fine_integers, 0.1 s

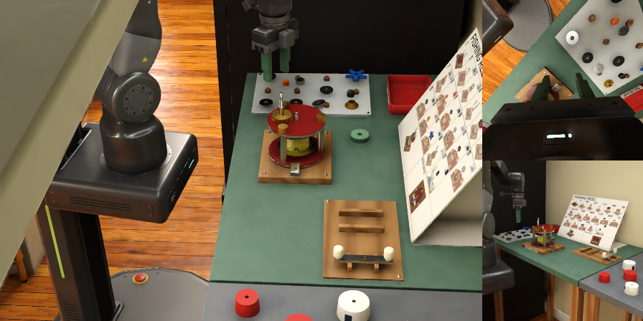R 346 214 133, 1 -1 -100, 47 88 -1, 49. Base. Camera 729 -1366 1041, -24 78 -58, 96 26 -4
34569,21387,13346,7605,30398,-173,4924,0,0,0

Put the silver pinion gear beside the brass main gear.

35030,26667,11006,7610,30438,-39,4924,-26,11,1
